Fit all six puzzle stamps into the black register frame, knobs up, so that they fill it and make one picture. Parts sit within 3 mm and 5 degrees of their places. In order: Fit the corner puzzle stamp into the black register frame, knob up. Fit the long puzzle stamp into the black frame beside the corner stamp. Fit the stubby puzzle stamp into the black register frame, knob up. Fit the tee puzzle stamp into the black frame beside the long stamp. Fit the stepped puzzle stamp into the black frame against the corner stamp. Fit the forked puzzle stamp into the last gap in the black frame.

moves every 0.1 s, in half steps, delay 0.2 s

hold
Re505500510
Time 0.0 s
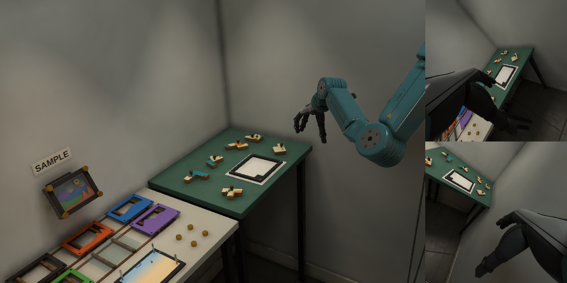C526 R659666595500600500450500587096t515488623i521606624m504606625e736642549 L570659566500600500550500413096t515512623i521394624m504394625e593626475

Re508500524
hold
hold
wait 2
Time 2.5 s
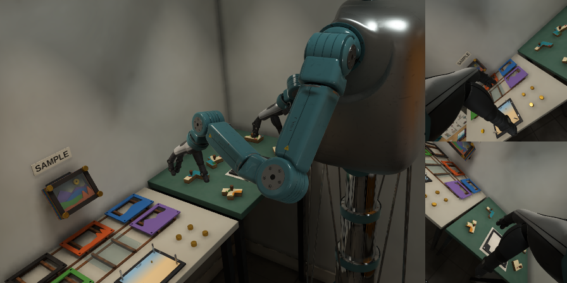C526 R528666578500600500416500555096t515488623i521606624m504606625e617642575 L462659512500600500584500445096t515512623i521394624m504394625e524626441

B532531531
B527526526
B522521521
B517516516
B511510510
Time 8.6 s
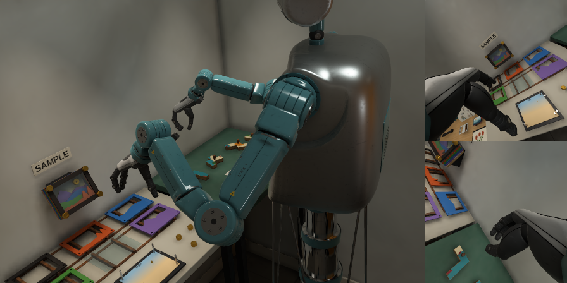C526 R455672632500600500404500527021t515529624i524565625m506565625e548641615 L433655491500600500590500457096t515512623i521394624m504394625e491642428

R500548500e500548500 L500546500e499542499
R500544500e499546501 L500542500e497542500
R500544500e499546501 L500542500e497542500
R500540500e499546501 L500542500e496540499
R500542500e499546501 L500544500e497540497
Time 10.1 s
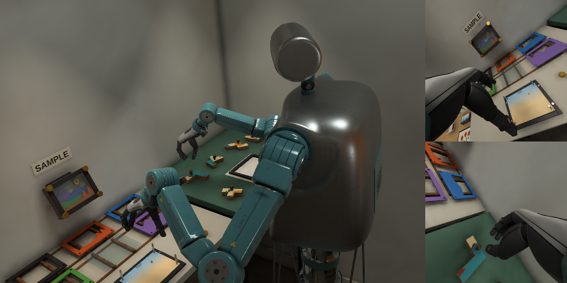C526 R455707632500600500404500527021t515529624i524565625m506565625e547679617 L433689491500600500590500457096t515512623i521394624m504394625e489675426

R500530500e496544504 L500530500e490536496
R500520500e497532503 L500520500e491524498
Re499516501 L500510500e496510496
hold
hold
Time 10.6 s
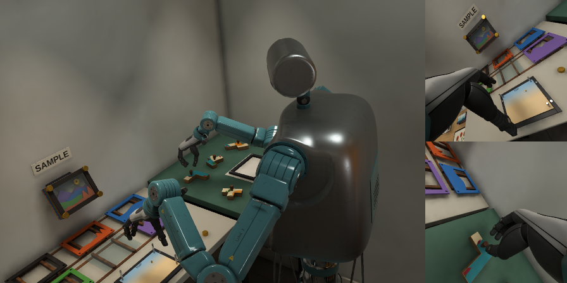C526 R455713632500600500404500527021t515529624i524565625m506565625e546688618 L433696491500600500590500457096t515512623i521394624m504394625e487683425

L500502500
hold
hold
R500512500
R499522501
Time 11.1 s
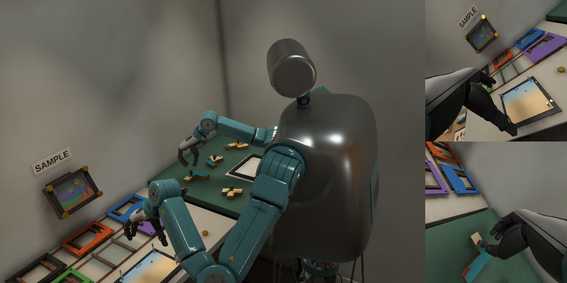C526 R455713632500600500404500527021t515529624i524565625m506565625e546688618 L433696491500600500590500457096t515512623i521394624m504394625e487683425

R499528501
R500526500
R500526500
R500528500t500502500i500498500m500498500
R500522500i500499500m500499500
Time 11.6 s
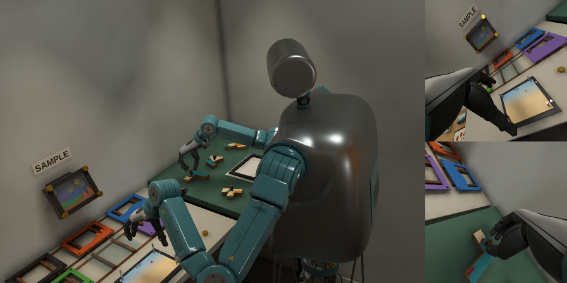C526 R455720632500600500404500527021t515529624i524565625m506565625e547690617 L433696491500600500590500457096t515512623i521394624m504394625e487683425

R500512500t500504500
R500504500t500499500
Rt500503500i500498500m500499500
Rt500501500
Rt500504500i500496500m500496500
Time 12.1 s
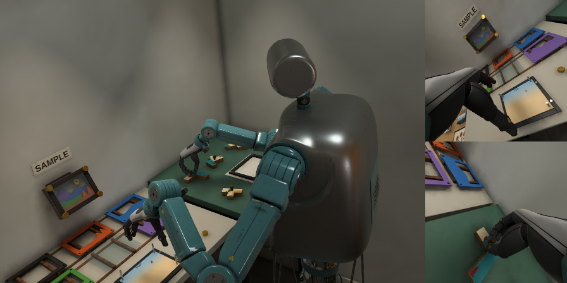C526 R455723632500600500404500527017t515531624i524564625m506563625e548691616 L433696491500600500590500457096t515512623i521394624m504394625e487683425

Rt500504500i500496500m500496500
Ri500496500m500496500
Rt500504500i500495500m500496500
Rt500504500i500495500m500496500
Rt500499500i500499500m501500500
Rt500503498i499499499m500499499
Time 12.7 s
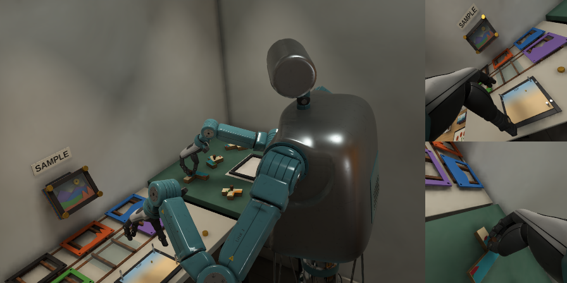C526 R455723632500600500404500527008t515535624i524558626m506558625e548691616 L433696491500600500590500457096t515512623i521394624m504394625e487683425

Rt500504498
R500494500t500506498i500498499m500498499
R500486500t500505500
R500480500
R500480500
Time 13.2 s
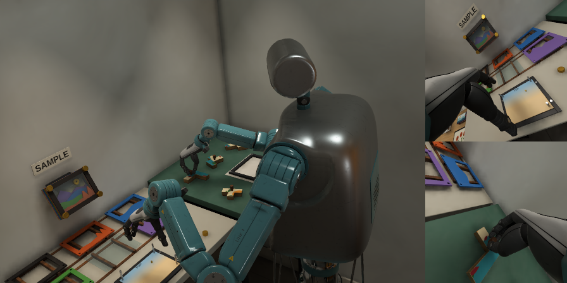C526 R455722632500600500404500527007t515536624i524558625m506558625e548690617 L433696491500600500590500457096t515512623i521394624m504394625e487683425

R500486500
hold
hold
hold
R503492500500500497500
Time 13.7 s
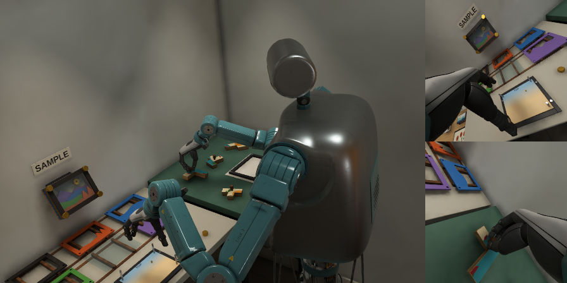C526 R455719632500600500404500527007t515536625i524558625m507558625e547690617 L433696491500600500590500457096t515512623i521394624m504394625e487683425

R509482502503506494500
R527478506504518490500
R553480510502532486500
R582486517501548487500
R603492523500560492500t501504498
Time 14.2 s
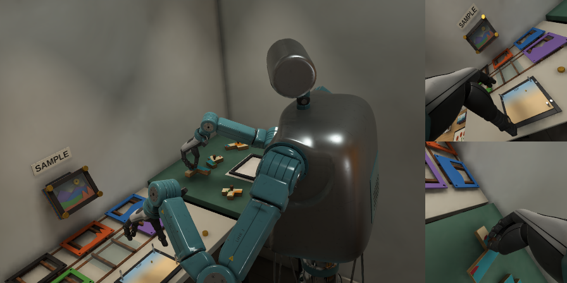C526 R461715634507600501408506539007t515536625i524558625m507558625e548689618 L433696491500600500590500457096t515512623i521394624m504394625e487683425

R616498527500566494500
R620500528500568497500
R620502528500568497500
R616502527500564497500
R593500522500552497500
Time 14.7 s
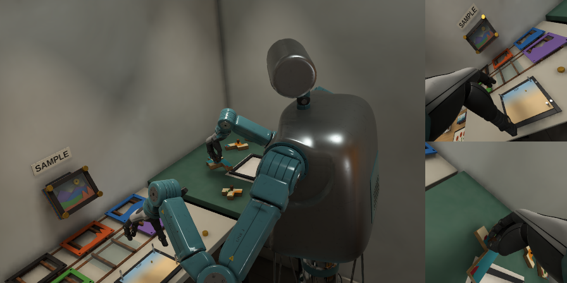C526 R491713640510599495445509583007t516536624i524558625m507558625e564697617 L433696491500600500590500457096t515512623i521394624m504394625e487683425

R567500515499538499500
R549500512500530500500e513518474
R547500513501528499500e480538420
R562500515501534499500e460544389
R592502518500548497500e462534387
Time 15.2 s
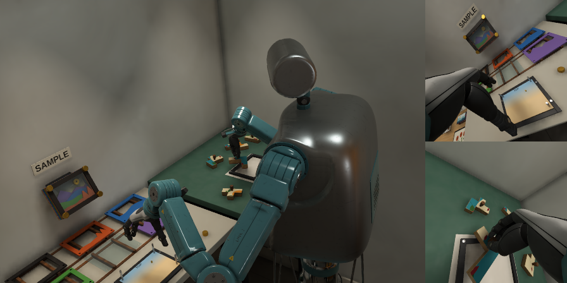C526 R509713645507599492478509597007t516536624i524558625m507558625e570703609 L433696491500600500590500457096t515512623i521394624m504394625e487683425

R610504524500560497500e473520411
R613508524500562497500e484510440
R596512522500552497500e497506465 L500500500
R567518515500536497500e505506480
R539522511501522499500e509504487
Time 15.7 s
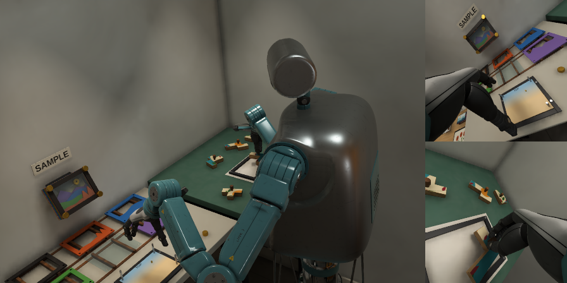C526 R535715650502599489526511596007t516536624i524558625m507558625e564708588 L433696491500600500590500457096t515512623i521394624m504394625e487683425

R516520503501510499500
R503512500
R500506500
hold
hold
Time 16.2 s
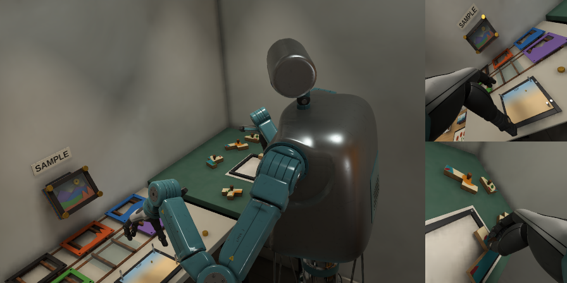C526 R540719652502599489536510593007t516536624i524558625m507558625e566709586 L433696491500600500590500457096t515512623i521394624m504394625e487683425

hold
R500500500501500499500
R500502500506496497500
R500506500507494495500
R500508500506498497500
R500512500
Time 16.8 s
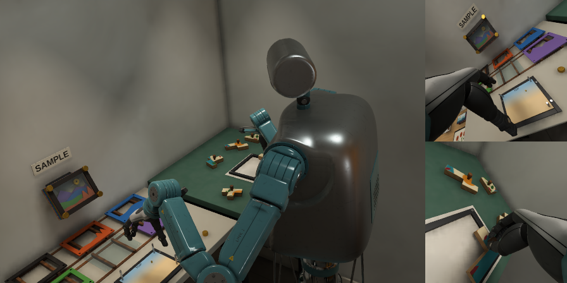C526 R540719652504600492534506594007t516536624i524558625m507558625e567710585 L433696491500600500590500457096t515512623i521394624m504394625e487683425

R500512500
R506508500
R510504501
R510504501
R504504501
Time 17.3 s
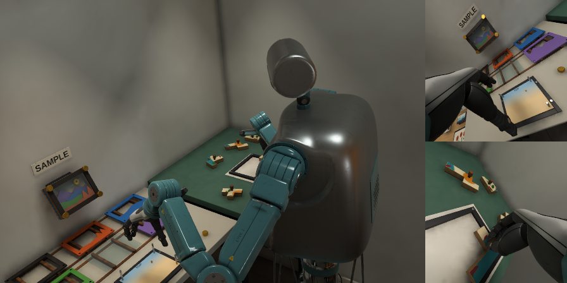C526 R541722652505600493534505594007t516536624i524558625m507558625e569710583 L433696491500600500590500457096t515512623i521394624m504394625e487683425

R500504500
hold
hold
R500502500t501504499
R500504500t500501500i500499500m500499500
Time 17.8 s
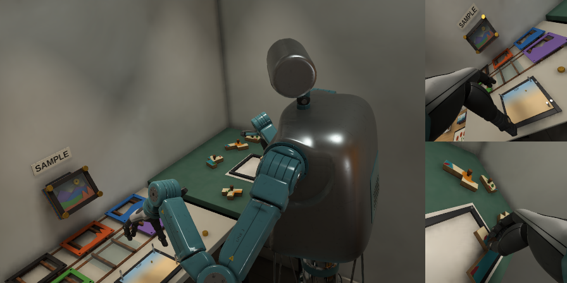C526 R541722652505600493534505594007t516536624i524558625m507558625e569710583 L433696491500600500590500457096t515512623i521394624m504394625e487683425

Rt500499500i500501500m500501500
Rt500499500i500502500m500502500
Rt500498500i500503500m500503500
R500496500t500498500i500503500m500503500
R500474500t500495500i500505500m500505500
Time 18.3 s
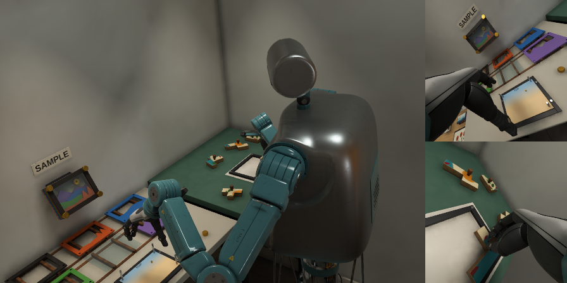C526 R541723652505600493534505594010t516534624i524559625m507560625e569710583 L433696491500600500590500457096t515512623i521394624m504394625e487683425

R499452501500498500500t500495500i500505500
R492450512500488500500
R482460526501476501500
R464478551501452501500
R449494575503432503500
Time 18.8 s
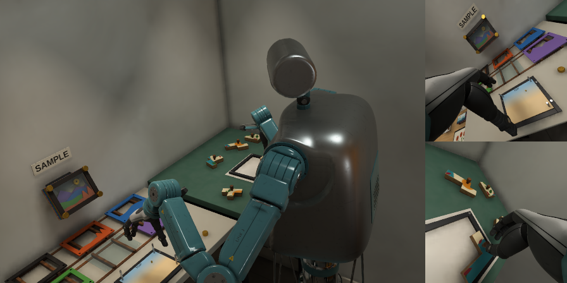C526 R539713655505600494525505597021t515529624i524565625m507565625e566709589 L433696491500600500590500457096t515512623i521394624m504394625e487683425

R438500592503416506500e531482582
R434500600503408506500e543470601
R433500604502406507500i499500500e534458606
R432502603500406508500
R434506597500412508500
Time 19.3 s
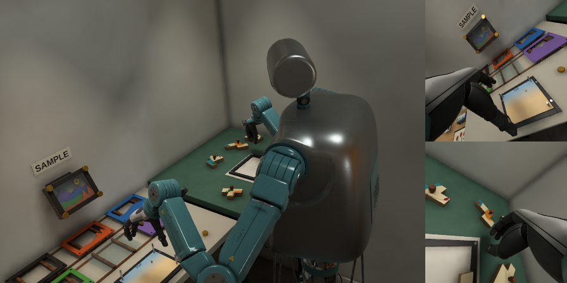C526 R524713678505600499453503588021t515529624i524565625m507565625e572702612 L433696491500600500590500457096t515512623i521394624m504394625e487683425

R441512587500422508500
R458514564502442507500
R475514540500464506500
R488510519500482503500
hold
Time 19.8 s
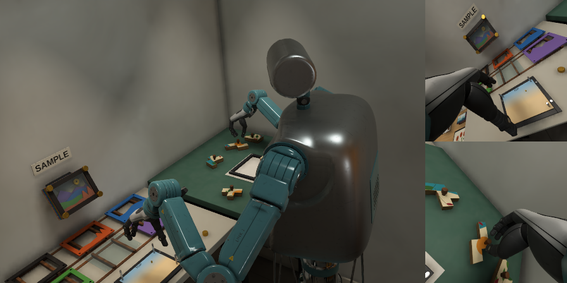C526 R510715697500600500411501545021t515529624i523565625m507565625e569687631 L433696491500600500590500457096t515512623i521394624m504394625e487683425

hold
hold
R500510500
R500522500
R500528500
R500528500t500503500i500498500m500498500
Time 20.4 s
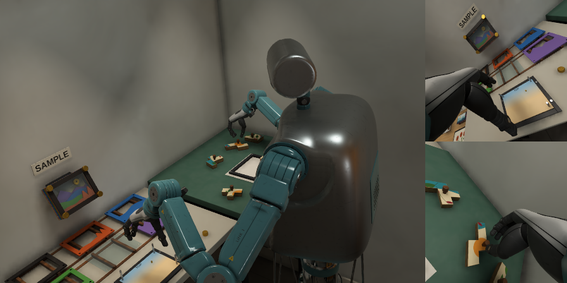C526 R510717698500600500410500543021t515529624i523565625m507565625e568686631 L433696491500600500590500457096t515512623i521394624m504394625e487683425

R500520500t500503499i500499500m500499500
R500512500t500504499m500499500
Rt499500500
Rt500502500i500499500m500499500
Rt500499500m500498500
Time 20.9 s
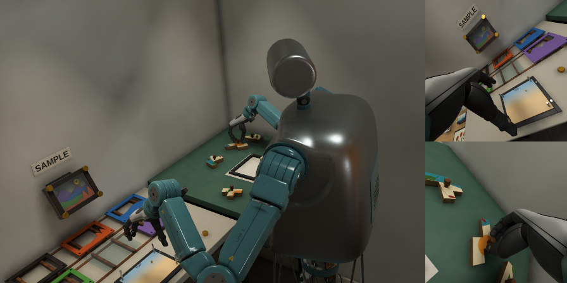C526 R510722698500600500410500543017t516532624i523564625m507564625e569687630 L433696491500600500590500457096t515512623i521394624m504394625e487683425

Rt500503500i500496500m500496500
Ri500496500m500496500
Ri500496500m500496500
Rt500503500i500495500m500495500
Rt500503500m500495500
Rt500499500i500499500m500495500
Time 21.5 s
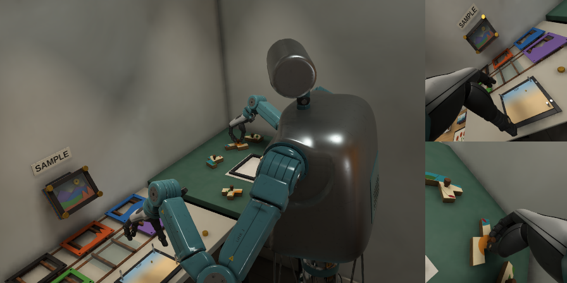C526 R510722698500600500410500543010t515534624i523560625m507559625e569687630 L433696491500600500590500457096t515512623i521394624m504394625e487683425

Rt500501500i500499500m500500499
Rt500504499i500498499m500500499
R500494500t500505499
R500486500m500499500
R500480500
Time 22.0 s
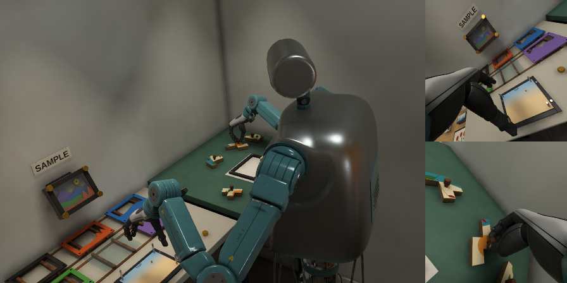C526 R510722698500600500410500543008t515534624i524558625m507556625e569687631 L433696491500600500590500457096t515512623i521394624m504394625e487683425

R500480500
R500486500
hold
hold
hold
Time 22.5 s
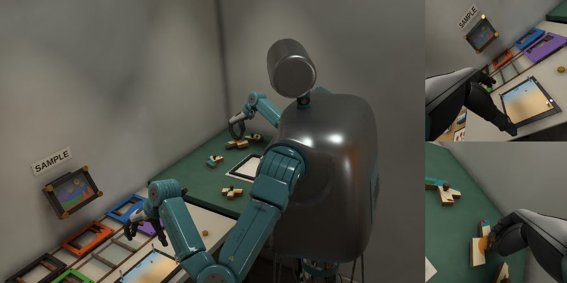C526 R510718698500600500410500543007t515535624i524558625m507556625e569686631 L433696491500600500590500457096t515512623i521394624m504394625e487683425

R501490499499496501500
R504482496496492504500
R509478487493476505500
R514480475490454505500
R519486461492432503500
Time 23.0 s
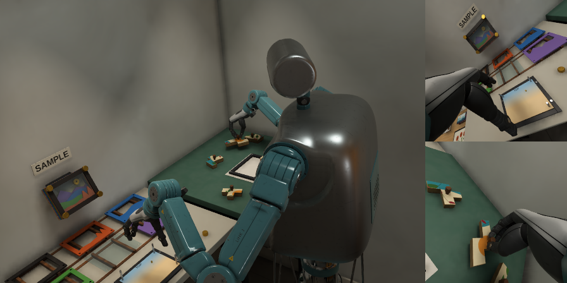C526 R511715697498600497406499535007t515535624i524558625m507556625e569685633 L433696491500600500590500457096t515512623i521394624m504394625e487683425

R520494448493418502500
R520498442496412502500
R521498441497408500500
R521500438499406499500
R521500438500408500500e491472516
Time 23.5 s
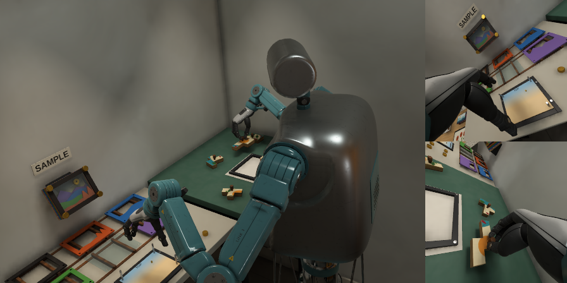C526 R516713684501600492407498464007t515535624i524558625m507556625e570677639 L433696491500600500590500457096t515512623i521394624m504394625e487683425

R519500437500408500500e501472517
R521500438499408499500e504472517
R521500438499408499500e508470518
R521500438499408499500e515466519
R521502441499414499500e518464519
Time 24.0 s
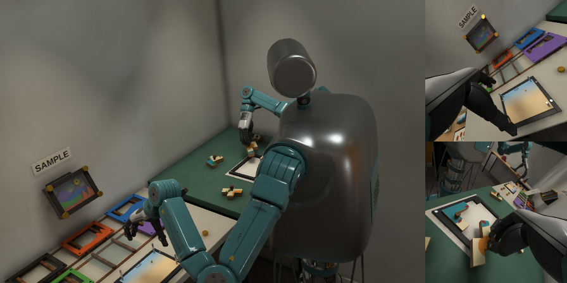C526 R522713668506600496465498406007t515535624i524558625m507556625e570670643 L433696491500600500590500457096t515512623i521394624m504394625e487683425

R520506445499422499500t501504499e514470515
R513510458499442499500e506482508
R509512473499464499500e500492503
R504512487500484500500e501496501
R501508496e499498501
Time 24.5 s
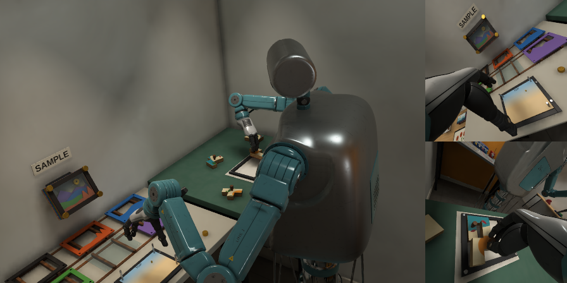C526 R526715656508600500525498403007t515535624i524558625m507556625e573664646 L433696491500600500590500457096t515512623i521394624m504394625e487683425

R500504500e499496501
hold
hold
R500500500500500497500
R499502499500496494500
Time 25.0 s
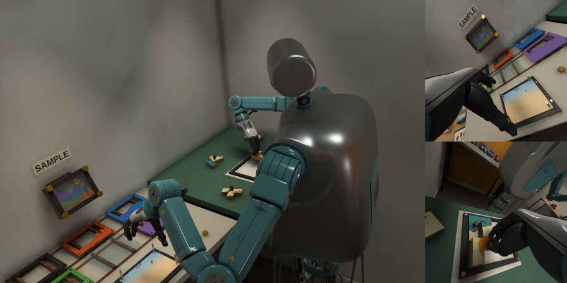C526 R526716655508600500527498404007t515535624i524558625m507556625e573663646 L433696491500600500590500457096t515512623i521394624m504394625e487682425

R497506497501492490500e479496500
R499508499
R499510501
R500510500
R500512500e499496501
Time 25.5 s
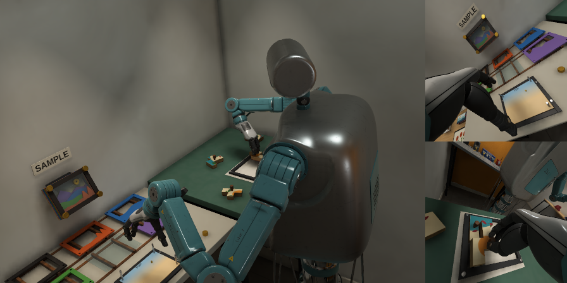C526 R526718655513599501530497405007t515535624i524558625m507556625e570663646 L433696491500600500590500457096t515512623i521394624m504394625e487683425

R500512500e499494501
R500510500e499496501
R503510500e500498500
R504510501e501498501
R503508503e501496501
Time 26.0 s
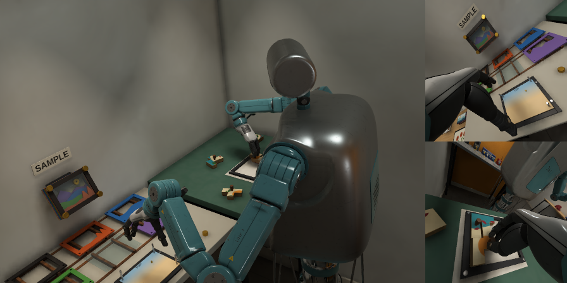C526 R526721655513599501530497405007t515535624i524558625m507556625e569662646 L433696491500600500590500457096t515512623i521394624m504394625e487683425

R503506503e500494503
hold
R501502501
hold
hold
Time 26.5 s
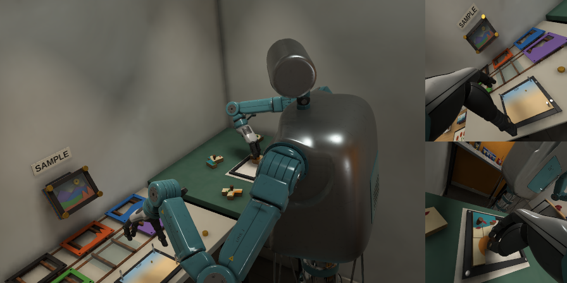C526 R526722655513599501530497405007t515535624i524558625m507556625e569661646 L433696491500600500590500457096t515512623i521394624m504394625e487683425

Rt501502499
R501504501t500501500i500499500m500499500
Rt500499500i500501500m500501500
Rt500499500
Rt500498500i500502500m500502500
R501498501t500497500i500503500m500503500
